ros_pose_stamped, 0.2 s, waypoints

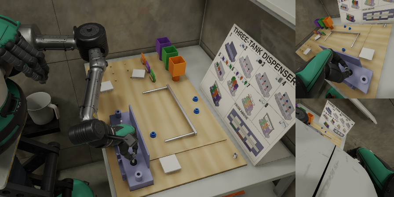R 207 -109 422, 0 0 -100, 100 0 0, 96, tips 15 -12 123, 21 106 124, 4 106 125, -13 107 122, -28 104 102. L 433 -91 83, 21 -13 -97, -51 -86 1, 2, tips 15 -34 124, 16 -58 126, 7 -45 64, -10 -43 57, -22 -41 52. Base. Camera 413 -546 729, 10 73 -68, 99 -14 0
right_pose: {position: {x: 0.2067, y: -0.1095, z: 0.4220}, orientation: {x: -0.707, y: -0.707, z: 0.000, w: 0.001}}
right_gripper: {position: 0.0960}
right_thumb: {thumb_x: 0.0150, thumb_y: -0.0121, thumb_z: 0.1230}
right_index: {index_x: 0.0211, index_y: 0.1057, index_z: 0.1242}
right_middle: {middle_x: 0.0040, middle_y: 0.1064, middle_z: 0.1253}
right_ring: {ring_x: -0.0125, ring_y: 0.1067, ring_z: 0.1216}
right_little: {little_x: -0.0282, little_y: 0.1044, little_z: 0.1022}
left_pose: {position: {x: 0.4330, y: -0.0911, z: 0.0830}, orientation: {x: 0.957, y: -0.260, z: 0.119, w: 0.036}}
left_gripper: {position: 0.0022}
left_thumb: {thumb_x: 0.0146, thumb_y: -0.0342, thumb_z: 0.1242}
left_index: {index_x: 0.0158, index_y: -0.0578, index_z: 0.1256}
left_middle: {middle_x: 0.0068, middle_y: -0.0450, middle_z: 0.0642}
left_ring: {ring_x: -0.0097, ring_y: -0.0426, ring_z: 0.0572}
left_little: {little_x: -0.0217, little_y: -0.0412, little_z: 0.0518}
base: {forward: 0.0000, left: 0.0000, turn_left: 0.000}

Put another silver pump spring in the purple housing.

right_pose: {position: {x: 0.2066, y: -0.1094, z: 0.4220}, orientation: {x: -0.707, y: -0.707, z: 0.000, w: 0.001}}
right_thumb: {thumb_x: 0.0149, thumb_y: -0.0120, thumb_z: 0.1231}
right_index: {index_x: 0.0211, index_y: 0.1056, index_z: 0.1243}
right_middle: {middle_x: 0.0039, middle_y: 0.1063, middle_z: 0.1253}
right_ring: {ring_x: -0.0126, ring_y: 0.1067, ring_z: 0.1216}
right_little: {little_x: -0.0282, little_y: 0.1043, little_z: 0.1022}
left_pose: {position: {x: 0.4325, y: -0.0912, z: 0.0766}, orientation: {x: 0.957, y: -0.261, z: 0.119, w: 0.036}}
left_gripper: {position: 0.0000}
left_thumb: {thumb_x: 0.0151, thumb_y: -0.0412, thumb_z: 0.1225}
left_index: {index_x: 0.0168, index_y: -0.0499, index_z: 0.1228}
left_middle: {middle_x: 0.0067, middle_y: -0.0450, middle_z: 0.0641}
left_ring: {ring_x: -0.0098, ring_y: -0.0428, ring_z: 0.0572}
left_little: {little_x: -0.0214, little_y: -0.0413, little_z: 0.0517}
base: {forward: 0.0001, left: 0.0000, turn_left: 0.000}
